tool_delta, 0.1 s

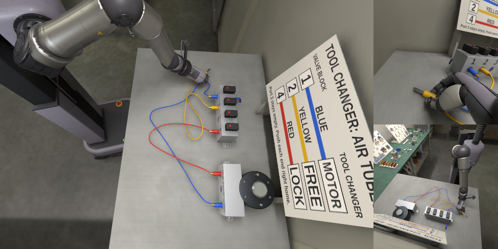R 115 694 499, 37 79 48, 79 0 -61, 2, tips 14 28 105, 14 50 105, 5 36 61, -9 34 54. Base. Camera 705, 5 93 35, 100 -5 0

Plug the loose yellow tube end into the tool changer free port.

R499500501500500500498t501521491i503480491m500500497r500500498 B500500500
